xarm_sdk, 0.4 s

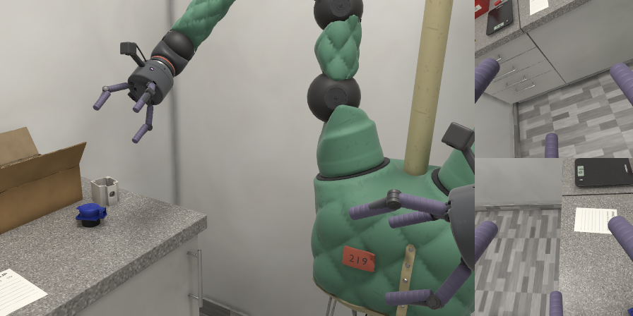R 385 -479 1167, 86 11 -50, 32 -87 36, 102. L 550 79 1144, 1 -89 -46, -100 -3 3, 102. Camera 1025 197 1404, -80 -51 -33, -54 84 1
right.set_servo_cartesian([384.9, -479.1, 1166.6, 143.9, -51.9, 50.0])
right.set_gripper_position(850)
left.set_servo_cartesian([550.5, 78.8, 1144.4, 176.3, -62.7, -85.0])
left.set_gripper_position(850)

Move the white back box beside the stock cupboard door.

right.set_servo_cartesian([374.1, -494.2, 1161.2, 140.9, -52.8, 51.9])
left.set_servo_cartesian([546.8, 73.2, 1143.6, 175.6, -62.3, -84.9])
